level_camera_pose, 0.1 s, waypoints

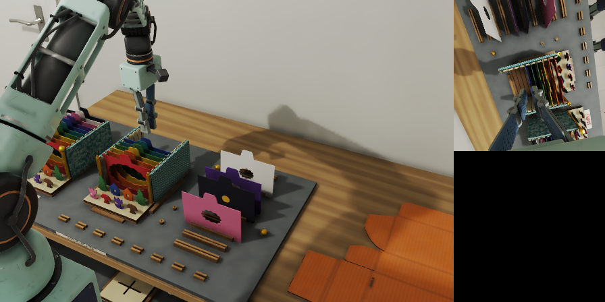R -212 626 1048, 1 100 0, -47 1 -88, 15. Base. Camera 1620, 0 56 83, 100 0 0
R447657512501600500453501412015 B500500500

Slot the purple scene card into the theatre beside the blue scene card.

R467657502500600500453500412026
